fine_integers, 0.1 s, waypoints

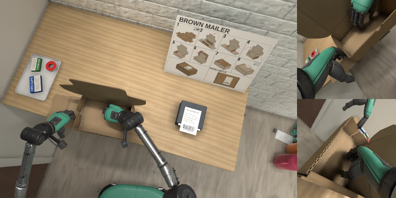R 620 108 869, 24 -1 -97, 12 99 2, 44, tips 15 17 124, 21 75 125, 4 77 126, -13 77 122, -27 79 110. L 544 314 899, -15 5 -99, -93 34 16, 78, tips 15 0 125, 21 -93 126, 4 -94 125, -12 -95 122, -28 -95 106. Base. Camera 455 -64 1874, 25 2 -97, 9 -100 0
61954,10785,86853,1732,28922,47,4436,1545,1672,12423,2108,7493,12499,425,7722,12551,-1265,7727,12170,-2710,7905,10962,54407,31387,89863,17413,-24926,-2015,7813,1506,-49,12483,2067,-9282,12556,383,-9441,12549,-1226,-9467,12157,-2766,-9528,10643,0,0,0

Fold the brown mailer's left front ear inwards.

62018,10562,85514,1663,28978,-167,4920,1428,1585,12435,2212,8309,12687,428,7726,12547,-1263,7696,12173,-2713,7918,10961,54005,28145,89629,17383,-24960,-1998,8052,1520,96,12460,2067,-9582,12556,383,-9484,12547,-1230,-9447,12158,-2768,-9502,10655,9,-4,1
